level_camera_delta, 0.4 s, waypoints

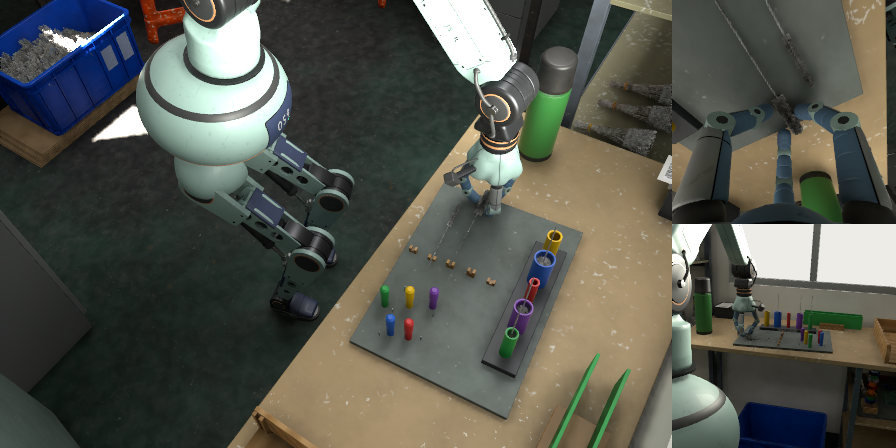R 211 875 685, 1 100 -1, 1 1 100, 30, tips 0 -23 147, 20 11 146, -20 12 147. Base. Camera 905, -6 80 59, 100 8 0

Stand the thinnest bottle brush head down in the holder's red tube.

R500477500500500500499t500500500i500500500m501499500 B500500500
